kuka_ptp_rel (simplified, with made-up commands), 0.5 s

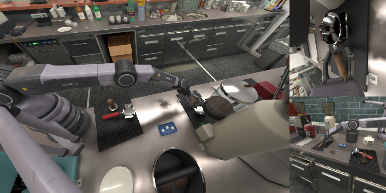R joints 46 90 32 -49 24 -55, 476 -572 52, 23 -67 -71, -67 42 -61, 40. Camera 43 -463 557, 51 30 -81, 50 -86 0

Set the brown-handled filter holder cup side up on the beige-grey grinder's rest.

PTP_REL {A1 -1.51, A2 -13.11, A3 22.71, A4 -19.00, A5 -3.70, A6 21.57}
GRIP(80.0)
